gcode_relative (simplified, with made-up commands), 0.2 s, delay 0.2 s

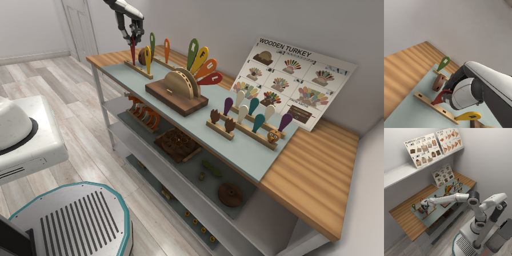R 606 371 1021, 6 2 -100, 98 18 6, 1, tips 22 56 176, 30 80 178, 6 77 178, -14 57 94, -31 56 85. Base. Camera 219 -557 1297, 54 54 -65, 77 -62 12

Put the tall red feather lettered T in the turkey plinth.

G91 G1 X19.3 Y-10.5 Z15.6 A-4.8 B-1.1 C-0.3 S0.0
